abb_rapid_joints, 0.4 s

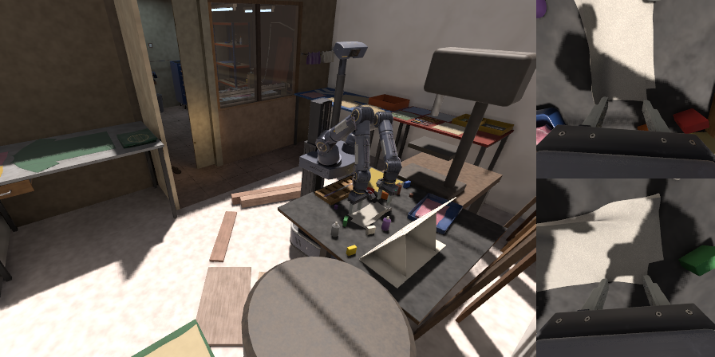R joints -6 45 -40 108 19 27 -32, 412 -353 827, 0 0 -100, -12 -99 0, 60. L joints -45 77 -13 60 -3 56 -63, 484 -171 846, 0 0 -100, -96 26 0, 59. Torso joints 545. Base. Camera 989 -1538 1759, -64 58 -51, 67 74 0
T_ROB_R: MoveAbsJ [-6.3,45.4,-40.4,107.8,19.2,27.5,-32.1], vmax, fine, tool0;
T_ROB_R: g_MoveTo 59.7;
T_ROB_L: MoveAbsJ [-45.2,77.5,-12.7,60.3,-3.0,55.8,-62.5], vmax, fine, tool0;
T_ROB_L: g_MoveTo 59.1;
Set_torso [545.3];
Set_base [0.0,0.0,0.0];

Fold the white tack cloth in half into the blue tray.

T_ROB_R: MoveAbsJ [-5.5,46.1,-39.9,107.4,19.5,27.1,-32.3], vmax, fine, tool0;
T_ROB_L: MoveAbsJ [-45.2,77.5,-12.7,60.1,-2.9,55.9,-62.5], vmax, fine, tool0;
Set_base [-0.1,-0.1,0.0];
